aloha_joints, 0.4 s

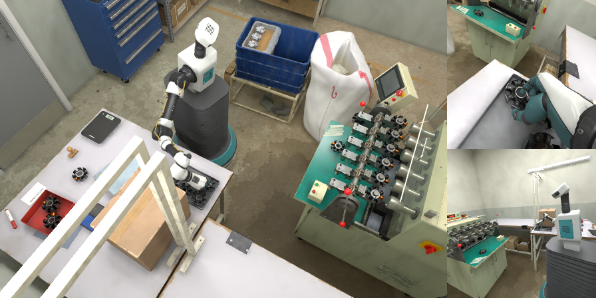R joints 38 54 80 81 -87 -19, 526 -468 839, -12 28 -95, 93 37 0, 25, tips 15 19 124, 15 75 126, 6 43 75, -10 40 66, -22 39 59. Torso joints 222. Base. Camera 1167 -946 2469, -37 38 -85, 71 70 0
[0.667, 0.942, 1.393, 1.410, -1.510, -0.331, 0.26, 0.015, 0.019, 0.124, 0.015, 0.075, 0.126, 0.006, 0.043, 0.075, -0.010, 0.040, 0.066, -0.022, 0.039, 0.059, 0.222, 0.000, 0.000, 0.000]

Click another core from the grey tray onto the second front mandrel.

[0.650, 0.930, 1.379, 1.403, -1.490, -0.353, 0.26, 0.015, 0.019, 0.124, 0.015, 0.075, 0.126, 0.006, 0.043, 0.075, -0.010, 0.041, 0.066, -0.021, 0.038, 0.060, 0.222, 0.000, 0.000, 0.000]
